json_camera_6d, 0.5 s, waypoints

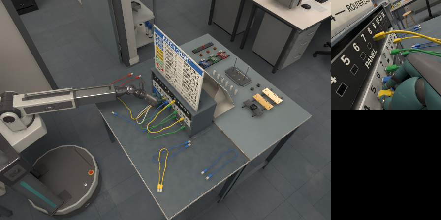R -16 -85 1631, 75 -14 65, 50 76 -41, 0, tips 11 46 120, 15 67 123, 6 33 70, -8 29 64, -17 31 56. Base. Camera 1400, 0 -59 -80
{"arm": {"position": [-0.016, -0.085, 1.631], "rotation": [0.433, -0.633, -0.642, 0.502, 0.761, -0.411], "gripper": 0.000, "thumb": [0.011, 0.046, 0.120], "index": [0.015, 0.067, 0.123], "middle": [0.006, 0.033, 0.070], "ring": [-0.008, 0.029, 0.064], "little": [-0.017, 0.031, 0.056]}, "base": [0.000, 0.000, 0.000]}

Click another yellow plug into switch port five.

{"arm": {"position": [-0.017, -0.080, 1.629], "rotation": [0.372, -0.718, -0.588, 0.553, 0.681, -0.480], "gripper": 0.000, "thumb": [0.022, 0.082, 0.093], "index": [0.024, 0.019, 0.100], "middle": [0.007, 0.032, 0.070], "ring": [-0.008, 0.028, 0.063], "little": [-0.017, 0.031, 0.057]}, "base": [0.000, 0.000, 0.000]}
